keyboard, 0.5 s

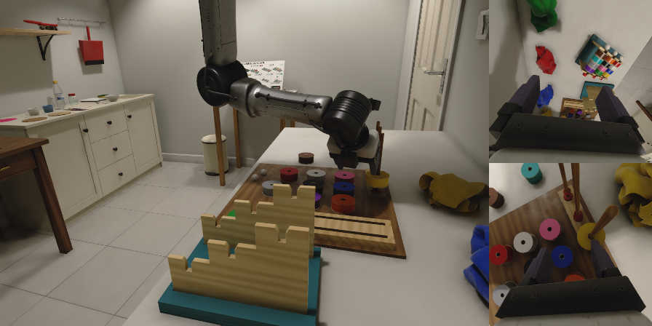R 251 258 655, 37 77 52, 82 0 -57, 64. L 138 -46 4, 0 100 0, -95 0 32, 94. Base. Camera 356, -2 35 94, 100 6 0

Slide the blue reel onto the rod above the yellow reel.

R> a22 f22 w14 q15
